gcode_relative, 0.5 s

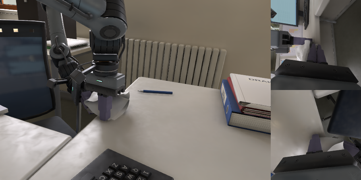R 445 -69 13, 1 0 -100, -96 28 -1, 0. L 391 -24 4, 68 -67 -29, -20 21 -96, 6. Base. Camera 599 -557 291, -14 92 -36, 98 18 7

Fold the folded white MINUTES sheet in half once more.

T1 G91 G1 X0.7 Y0.5 Z-1.6 A0.0 B0.0 C0.0 S0.3
T2 G91 G1 X-2.0 Y-0.8 Z0.1 A0.0 B0.0 C-0.5 S5.8
